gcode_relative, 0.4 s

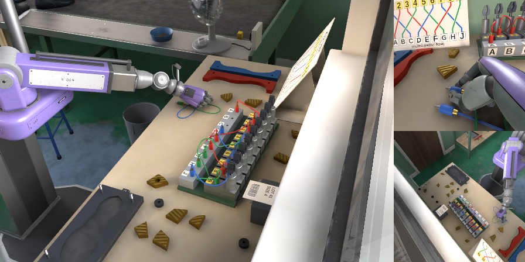R 611 454 10, 23 68 -70, 96 -25 8, 0, tips 21 38 121, 17 62 122, 7 32 77, -8 29 70, -16 30 60. Base. Camera 1186 -884 962, -34 72 -61, 92 40 -4

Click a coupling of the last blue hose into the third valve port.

G91 G1 X0.8 Y0.5 Z8.7
M100 (thumb) -0.3 1.0 -0.2
M100 (middle) 0.1 -0.5 -3.7
M100 (ring) 0.2 -0.6 -3.6
M100 (little) 0.5 1.1 -2.3
